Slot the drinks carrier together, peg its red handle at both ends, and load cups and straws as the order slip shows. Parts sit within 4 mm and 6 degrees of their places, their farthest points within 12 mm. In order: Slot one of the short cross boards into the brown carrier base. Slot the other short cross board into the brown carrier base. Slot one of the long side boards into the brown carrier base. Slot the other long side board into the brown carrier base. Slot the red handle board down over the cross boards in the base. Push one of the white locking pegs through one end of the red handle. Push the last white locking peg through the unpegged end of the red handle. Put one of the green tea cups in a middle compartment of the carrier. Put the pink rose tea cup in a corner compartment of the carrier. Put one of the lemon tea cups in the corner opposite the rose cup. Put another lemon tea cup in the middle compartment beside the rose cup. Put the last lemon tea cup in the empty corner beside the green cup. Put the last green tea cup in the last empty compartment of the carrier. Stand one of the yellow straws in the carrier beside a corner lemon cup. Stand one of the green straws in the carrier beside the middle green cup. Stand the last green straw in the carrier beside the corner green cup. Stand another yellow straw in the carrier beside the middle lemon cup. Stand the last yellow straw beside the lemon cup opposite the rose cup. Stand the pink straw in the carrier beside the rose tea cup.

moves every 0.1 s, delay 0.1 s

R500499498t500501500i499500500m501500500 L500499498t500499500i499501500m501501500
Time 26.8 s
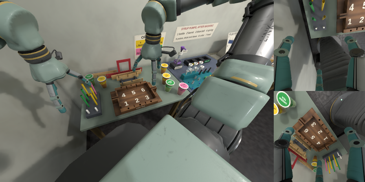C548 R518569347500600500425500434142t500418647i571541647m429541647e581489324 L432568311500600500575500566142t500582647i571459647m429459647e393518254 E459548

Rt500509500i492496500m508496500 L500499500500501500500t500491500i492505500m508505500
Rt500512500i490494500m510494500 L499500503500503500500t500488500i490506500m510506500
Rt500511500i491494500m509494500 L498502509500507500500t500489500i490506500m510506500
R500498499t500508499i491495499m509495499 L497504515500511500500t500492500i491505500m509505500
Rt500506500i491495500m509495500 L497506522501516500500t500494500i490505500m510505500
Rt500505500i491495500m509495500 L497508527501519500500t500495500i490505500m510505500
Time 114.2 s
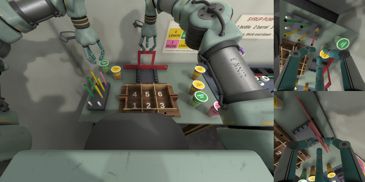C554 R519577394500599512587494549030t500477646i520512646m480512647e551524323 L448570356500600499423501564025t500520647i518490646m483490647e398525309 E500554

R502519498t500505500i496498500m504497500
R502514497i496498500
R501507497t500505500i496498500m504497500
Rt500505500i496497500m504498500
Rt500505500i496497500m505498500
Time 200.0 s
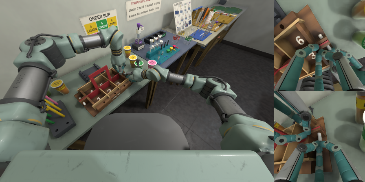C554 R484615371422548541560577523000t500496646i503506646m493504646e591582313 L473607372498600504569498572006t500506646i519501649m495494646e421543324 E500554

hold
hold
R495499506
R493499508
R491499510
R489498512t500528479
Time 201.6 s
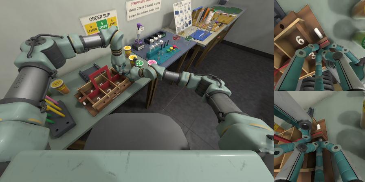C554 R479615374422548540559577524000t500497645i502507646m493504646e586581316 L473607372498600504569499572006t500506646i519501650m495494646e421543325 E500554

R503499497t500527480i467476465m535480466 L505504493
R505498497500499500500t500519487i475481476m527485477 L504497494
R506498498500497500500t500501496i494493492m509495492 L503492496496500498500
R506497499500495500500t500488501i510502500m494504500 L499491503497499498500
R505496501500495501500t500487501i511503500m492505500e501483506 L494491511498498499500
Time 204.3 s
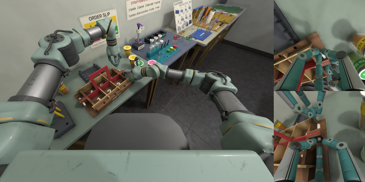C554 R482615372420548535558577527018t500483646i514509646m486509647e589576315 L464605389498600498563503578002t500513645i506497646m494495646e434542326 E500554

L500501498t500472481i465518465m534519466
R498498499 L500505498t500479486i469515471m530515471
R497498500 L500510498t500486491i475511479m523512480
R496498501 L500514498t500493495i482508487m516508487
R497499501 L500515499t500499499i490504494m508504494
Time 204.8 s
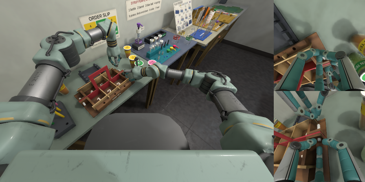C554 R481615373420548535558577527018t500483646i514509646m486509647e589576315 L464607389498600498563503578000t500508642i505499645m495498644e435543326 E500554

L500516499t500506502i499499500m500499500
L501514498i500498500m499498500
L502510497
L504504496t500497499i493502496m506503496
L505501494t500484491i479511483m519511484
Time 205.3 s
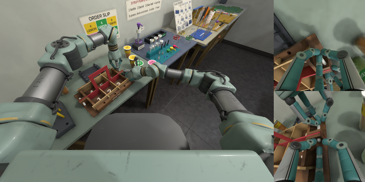C554 R481615373420548535558577527018t500483646i514509646m486509647e588576316 L464613389498600498563503578003t500513644i507498646m494496644e435547326 E500554

Rt500500501 L505500493t500474483i469516468m528517471
L505499493t500478486i472514472m526514475
L504499494t500486491i478510481m518510484
L504499495t500492495i485506489m511507492
L503500495t500499499i493502496m503503498
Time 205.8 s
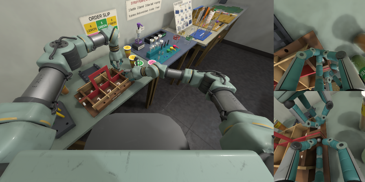C554 R481615373419548535558577527017t500484647i514509646m486509647e588576316 L466614388498600498563503578000t500508642i507500643m497498641e434547326 E500554

Rt500499500 Lt500505502i501498501m495498503
Lt500505502i501498501m493497503
hold
Lt500496499i494502497m500501500
Lt500484491i480510484m513508489
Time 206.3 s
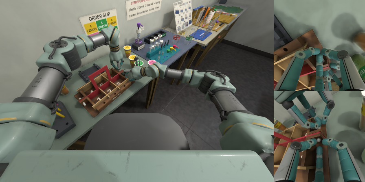C554 R481615373420548535558577527018t500483647i514509646m486509647e588576316 L467613387498600498563503578003t500514644i509499645m496498641e434546326 E500554

Rt500499501 Lt500474483i470516469m523514476
Lt500479486i473514474m520512480
Lt500486492i480509484m514509488
Rt500498500 L499499499t500492496i487505491m507505495
Lt500499499i494501497m500502500
Lt500505502i502497502m493497505
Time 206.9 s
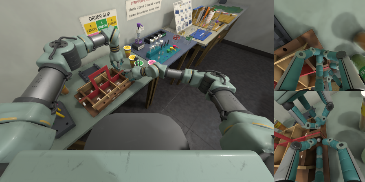C554 R481615373420548535558577527018t500483647i514509646m486509647e588576316 L467614387498600498563503578000t500510643i508500643m497499639e434547326 E500554

Li501498502
hold
Lt500491496i488506493m505504497
Lt500479488i475513479m517511485
Lt500474483i470516469m524514475
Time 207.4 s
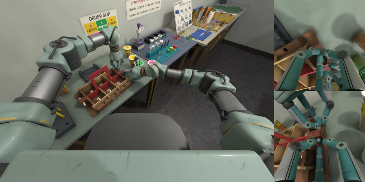C554 R481615373420548535558577527018t500483646i514509646m486509647e588576316 L467614387498600498563503578000t500510643i507500643m496499640e434547326 E500554

Rt500499501 Lt500480487i475513476m520512481
Lt500487492i481510485m513509489
Lt500493496i488506492m507505495
Lt500499499i495502498m500501501
Lt500505502i502498502m493497505
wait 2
Lt500491495i488506492m505504496
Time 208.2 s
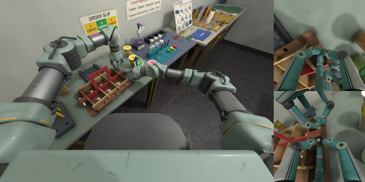C554 R481615373419548535558577527018t500483647i514509646m486509647e588576316 L466613387498600498563503578003t500514645i509499645m496499640e434547326 E500554

Lt500479488i476513479m517511485
Lt500474482i470516469m524514475
Lt500482489i477512479m517511484
Lt500489493i484508487m511507491
Lt500495498i491503495m504504498
Lt500502500i498499500m497500503
Lt500505502i502497503m493498505
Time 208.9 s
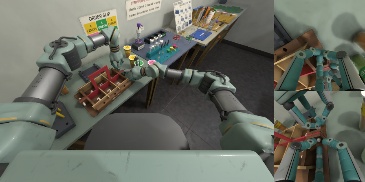C554 R481615373420548535558577527018t500483647i514509646m486509647e588576316 L467614387498600498563503578000t500510643i507501642m497499639e434547326 E500554

hold
Lt500502501i500498501
Lt500491496i489505492m504503497
Lt500480489i476513480m516510486
Lt500474482i470517468m524514475
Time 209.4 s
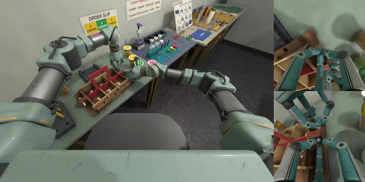C554 R481615373420548535558577527018t500483647i514509646m486509647e588576316 L466614387498600498563503578000t500511643i507500644m496500640e434547326 E500554

Lt500481488i477512478m518511483
Rt500499500 Lt500488493i483508487m512508491
Lt500495497i490504494m505504497
Lt500501500i498500500m498500502
Lt500505502i502498503m493497505
hold
Lt500502501
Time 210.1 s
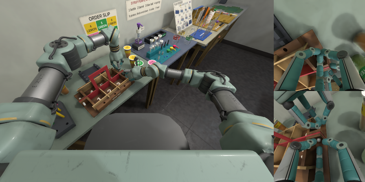C554 R481615373420548535558577527018t500483646i514509646m486509647e588576316 L466614387498600498563503578003t500514644i509499645m496500640e434547326 E500554

Lt500493497i491504494m503502499
Lt500481489i476512480m516510487
Lt500473482i468517467m525515475
Lt500479486i473514475m521512480
Lt500486491i480510484m515509488
Lt500492496i488506492m508505495
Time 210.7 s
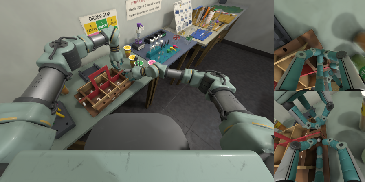C554 R481615373420548535558577527018t500483646i514509646m486509647e588576316 L467614387498600498563503578000t500510643i507501643m496500639e434547326 E500554

Lt500499499i495502497m500501500
Lt500504502i502498502m493497504
Rt500497501i502501501m498501500 L499497498t500504502i503498502m493497505
R499498499i502501500 L499492499t500505502i508496503m489494506
L498485499t500506502i512493503m484491506
R498498499t500497501i501500500 L497479501500499500500t500506501i511492502m485491504
Rm498501500 L496478501500497500500t500503501i507493501m490492503
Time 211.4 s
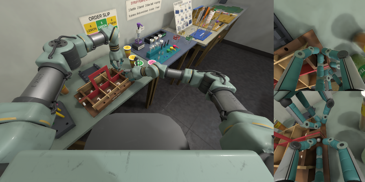C554 R481615373420548535558577527020t500482647i516510646m485509646e588576316 L466612387498600498563503578013t500517646i514497646m488497644e434546326 E500554

Rt500497500 L497484501500493500500i502496500m498496501
L498491499500488501500i499498500m502499500
Rt500496501m498501501 L498497499501483501500t500499500i498500500
L498499499501479502500i498500500m503501500
L497499498500476502500i498500500
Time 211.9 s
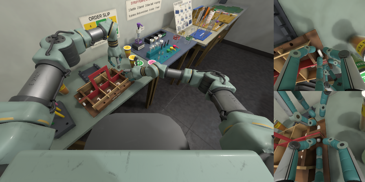C554 R481615374420548535558577527021t500481646i516510647m484509646e587576316 L465606388498600498553503584026t500520647i519490647m481490646e435542326 E500554

L498499498500475502500
L498499498500475502500i498500500m501500500
L498499499501476502500t500499500m501500500
Rt500498502 L497499499501476502500m501500500
Rm498502501 L497499499501476501500
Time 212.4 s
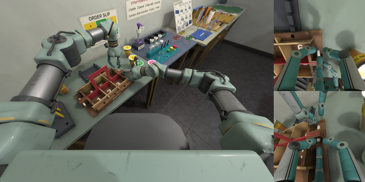C554 R481615374420548535558577527022t500481646i516510647m484509646e587576316 L464607388495600497518504598022t500519647i517491647m483491646e436543326 E500554

L497499498500476501500m501500500
L498499499500476501500m501500500
L498499499500475502500i499500500
Rt500497501 L498499499500475502500
L498499498500475502500
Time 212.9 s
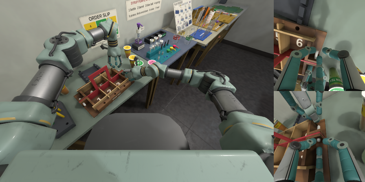C554 R481615374419548535558577527022t500481647i516510647m483509647e587576316 L464607389495600496486503599021t500518647i516491647m484491646e437543326 E500554

L498500498500476501500t500495500i495503500m504502500
L499500498500476500500
Rt500497500m499501500 L499500498500476500500t500495500i495503499m504502500
L499499498500476500500t500495500i495503499m504503500
L499499498500476500500t500495500i495503500m504502500
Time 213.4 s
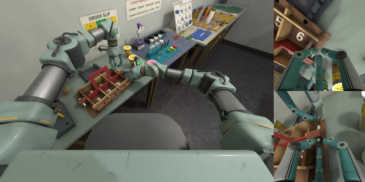C554 R481615374419548535558577527022t500481647i516510647m484509647e587576316 L463607389495600494449503586011t500513647i511493647m488493647e439544327 E500554

L500500497500476500500t500495500m504503500
L500500497500477500500t500495500i496503500m505503500
Rt500499501 L499500497500480500500t500495500i496503500
L499502498500484500500m505503500
L499508498t500496498i495503497m505503497
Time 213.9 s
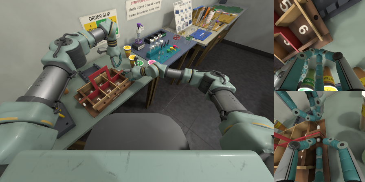C554 R481615374420548535558577527022t500480646i516510647m484509646e587575316 L463607389498600492425503566000t500507647i507496648m492496647e439545327 E500554

L500514497t500494497i493505496m507504496
L500517497501499500500
Rt500499501 L501515496i493504497
L502510495i493504496
L503505494500500500500
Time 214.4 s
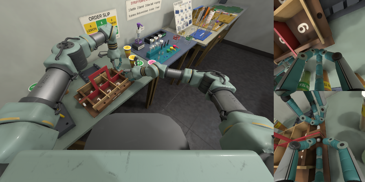C554 R481615374419548535558577527022t500481647i516510647m484509646e587576316 L463613388498600493420503560000t500507647i506496648m493496647e439549326 E500554

L504501494
L506501493
Rt500499500 L506500493
L506500493t500494497i494501497e503506500
Rm500501501 Lt500494497
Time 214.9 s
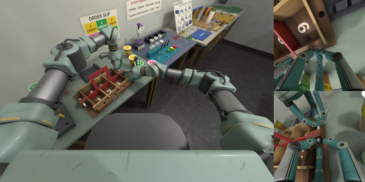C554 R481615373419548535557577527022t500481647i516510647m484510647e588576316 L464614387498600493420502560000t500508648i506499647m493497647e438549326 E500554

hold
Lt500494496i494499497
hold
Lt500494497i495498498
Rm500501500 Lt500495497
L505500494i495497498
L506500493i496497498
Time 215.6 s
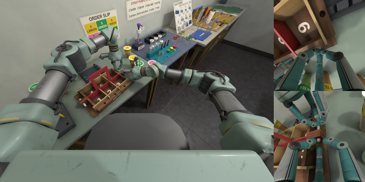C554 R481615373419548535558577527022t500481646i516510647m484510647e588576316 L465615387498600493420502560000t500510647i506500646m493498647e437550326 E500554

L507500491t500495497i496496498
Rm500501499 L508499491
Rt500499501 L508499491t500495497i496495499
Rm500500499 L508499492
Lt500495498i497494500
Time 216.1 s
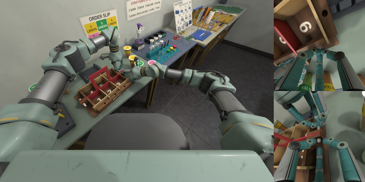C554 R481615373419548535557577527021t500482646i516510647m484510646e588576316 L466615386497600493420502560000t500511647i506501645m494498646e436550326 E500554

Lm504501498
Lt500496498i497493500
Rm500500501
hold
L505500494i498493500
Lt500496498
Rt500498501 L506500493m503501498
L507500492
L508500491
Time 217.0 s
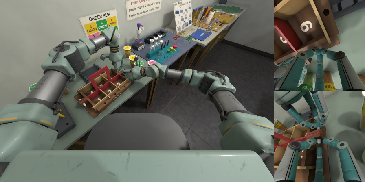C554 R481615373419548535557577527021t500482646i516510647m484509647e588576316 L466615385498600493420502560000t500511647i506501644m494498646e436551326 E500554

L508500492i498492500
Rt500497502 L507500492
Lm503501498
hold
hold
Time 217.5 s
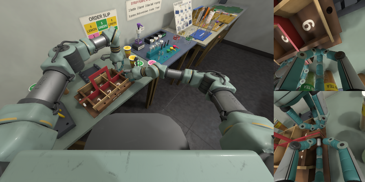C554 R481615373419548535557577527021t500482647i516510647m484509647e588576316 L467615384498600493420502560000t500511646i506501644m494498646e435551326 E500554

Lt500497498i498493501
Rt500497501 Lm502501499
L502499497
R498498499 L499499499
Rt500505500i496497500m505497500 L497495501
R498498498t500506500 L497487501
Ri495497500 L498478500t500497499
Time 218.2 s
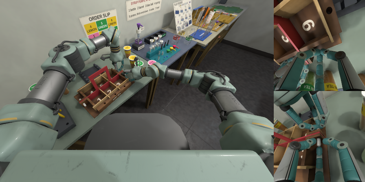C554 R481615373419548535557577527018t500483647i515509647m486508647e588576316 L467614385498600493420503560000t500510646i506498645m493498646e436550326 E500554

Rt500502499i499499499m502499499 L499471499
Rt500504497i496498497m505497497 L500473497500502500500
Rt500506497i493496496m507496496 L500480497500505500500t500504501i503496502m500500501
Rt500504498i495497497m505497497 L501489495500511500500
Rt500504498i495497497m505497497 L501495494501516499500t500503501i502497501m501500500
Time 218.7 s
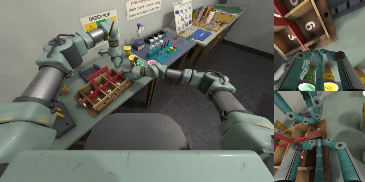C554 R480615373420548535558577527009t500487646i512507646m490506646e587576316 L467605385498600493421503561002t500510646i506494646m493497646e435545326 E500554

Ri494497497 L501498493501521499500i501500500
Rt500505498m506497497 L501499493501523499500t500499500i499502500m502500500
L502499493500524499500t500502500i499503500
Ri494496497 L502499493500524499500t500499499i498503498m504502498
L502498493500524499500t500495497i493506494m509505494
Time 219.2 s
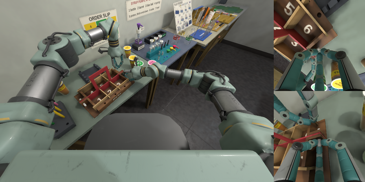C554 R481615373420548535558577527008t500488646i511507645m491506645e588576316 L467605383497600494444503583004t500513646i508493647m494498647e432543325 E500554

L502498493501524499500t500491495i490507492m512506491
Rm507496496 L502498493501524499500t500492496i491505494m510505493
Rt500505497i493496496 L502499493501525499500t500499500i498500499m503500499
Rt500506497i493495496 L501499493501525499500t500500501i500499500m502500499
L502499493500525499500m502500499
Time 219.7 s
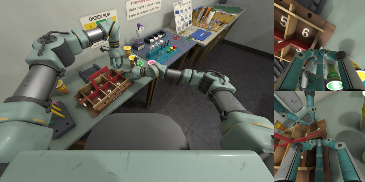C554 R481615373420548535558577527008t500488646i511506645m491506645e588576316 L468604381497600496477503597000t500511645i507495645m496499645e429542325 E500554

L502499493500524498500
L502499493500524498500t500499499i498501499
Ri492495496m508495495 L501499493501524499500
L501498493501524499500
L502498493501524499500
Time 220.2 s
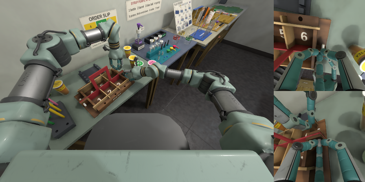C554 R481615373420548535558577527008t500488646i511506645m491506645e588576316 L469605378498600497509503600002t500512646i508494645m495499645e426541324 E500554

L502498493500524499500
L502499493500524499500t500498500
L502499493501524499500i497501499
L502499493501524499500
L501498493501524499500m503501499
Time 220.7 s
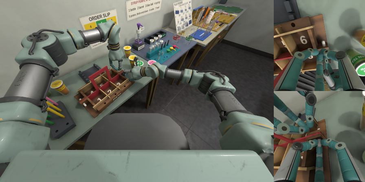C554 R481615373420548535558577527008t500488646i511506645m491505645e588576316 L470605376498600499543502590002t500511646i508494645m495499645e424540324 E500554

L501499494500522499500
L501500495500518499500
L501504495500513499500
L501508497e500510500
L500511498e501515501
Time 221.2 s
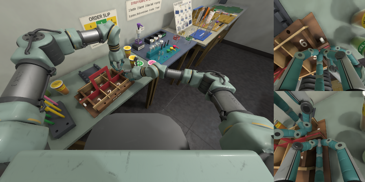C554 R481615373420548535558577527008t500488646i511506645m491505645e588576316 L470605374499600500567500574001t500511646i508494645m495498646e422539323 E500554

L500511499500501500500m504501498e504513502
L500508499
L500505499
L500505498t500498499i496503498m505502498
Lt500495497i492505495m508504495
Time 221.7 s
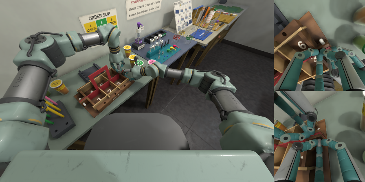C554 R481614373420548535558577527008t500488646i511506645m491505645e588575316 L470607374500600500570500572001t500511646i508494646m496498646e422541323 E500554

Lt500496498i493504497m507503496
Lt500497499i494504497m506503497
Lt500497499i493504497m506503497
Lt500496498i492505496m507504496
R499498499t500511494i486490491m515492490 Lt500495498i491506496m508504495
R498498500t500519489i477485483m523487482 L500506499t500494497i490506495m510505494
R497498501t500521487i475484480m526486479 L500507499t500493497i489507494
R497498501i475484480m526485479 Lt500492496i489507493m512506492
R497499501 Lt500492496i488508493m513507492
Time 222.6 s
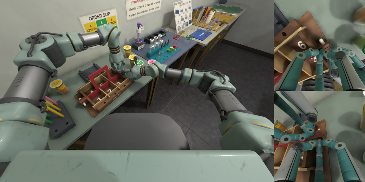C554 R480614374420548535558577527006t500489645i510506645m492505645e587575317 L470608375500600500570500572000t500509645i507496645m496499645e422542324 E500554

R497499501i475482480 Lt500491495i487508491m514507491
Rt500520487i475482479m527485478 Lt500490495i486508491m515508490
Rt500521487 Li485509490m516508489
Rm527485477 Lt500489494i484509489
Ri474481478 Lt500488494i483510489m517509488
R497498501 Lt500487493i482510488m518510487
R496498502 L499508498i481511487m519510486
R495498503 L499509498t500486492i480511486m520511485
Lt500485491i480512485m521512484
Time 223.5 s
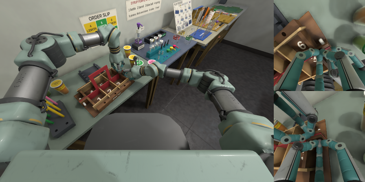C554 R479614374420548535558577527005t500490644i510507644m492505644e586575317 L470608375500600501570500572000t500508645i506496645m496499645e422542324 E500554

R494499504 Li479512484m522512483
Lt500484490i478512483m523512482
Lt500483490i477513482m523513481
Lt500483489i476513481m524513480
Ri475480478m528485476 Lt500482489m525514480
Lt500481488i475514479m526514478
R496498502 Li474514478m526515477
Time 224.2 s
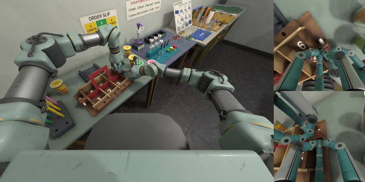C554 R479614375420548535558577527005t500490644i510507644m492505644e586575318 L470608376500600501570499572000t500508644i506497644m497499644e422542324 E500554

R498498500 Lt500480487i473515478m527515476
R500498499t500512494i485488490m517491489 Lt500479486i472515476m528516475
Rt500501499i498499499m502499499 Li472516476m529516474
R499498499t500499500i501501500m499501500 Lt500478485i471516475m529516473
Rt500498500i502501500m498501500 Li470516474m530517472
Rt500497500i502501500 Lt500477484i470517473m531517471
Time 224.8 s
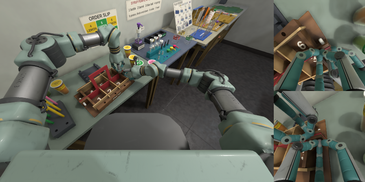C554 R480614374420548535558577527009t500488645i511508645m490506645e587575317 L470608375500600501570500572000t500508644i506497644m497499644e422542324 E500554

Rm499500499 Lt500476483i469517471m531518469
Lm532518469
Rt500497501 Li468517470m532518468
Ri501500500
Rt500497501
Rt500497501 L499506498
L500501498
R501497499t500496501 L500493498t500479485i472515474m529516473
R506494497 L500483498t500500497i492504492m508504492
R511489495t500487502i508504501m491505501 L498469498500499500500t500521502i521487502m477486502
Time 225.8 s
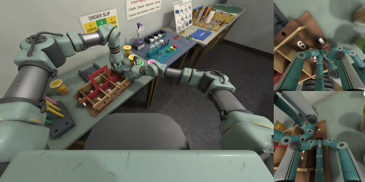C554 R480614374420548535558577527014t500484644i513509645m488507644e587575316 L470607374500600500570500572000t500509644i506498644m496499644e422541323 E500554

R516484493t500479502i516509502m481511502 L494454497501497499500t500535503i534479503m468480503
R518476491t500475501i523512501m472516501 L486448497501493499500i533480504m468480504
R517468489500499498500t500479501i521511501m477513501 L475450497501487498500t500522501m476486501
R519463482499498495500t500487500 L464459497500482497500
R528465471499496490500i510505500 L457470497500478496500
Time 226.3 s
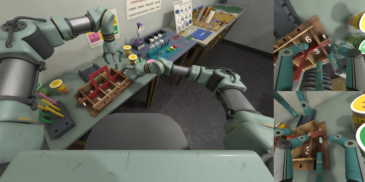C554 R486605371420548535558577527069t500457647i535521647m463522646e593571315 L465589374501600501563499578072t500544647i539478647m463479647e418531321 E500554

R539472460498494486500i505502500m498501500 L455477496500477496500
R547478452497493483500i502501500e539453484 L455482496501477496500
R550481450496492482500 L456483496501477496500
R550481449497492482500 L455483497501477496500
R551482450496492482500 L455484497500477496500
